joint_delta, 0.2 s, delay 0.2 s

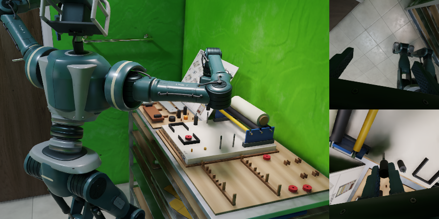R joints 91 76 -77 108 -85 104 120, 397 -387 139, 0 0 -100, -100 -5 0, 16. L joints 2 133 11 94 135 -97 10, 357 412 328, 0 0 -100, 0 -100 0, 110. Torso joints 356. Base. Camera -857 -905 640, 80 47 -37, 52 -86 3

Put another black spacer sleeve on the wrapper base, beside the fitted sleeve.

R491502496503494488500492 B500500500
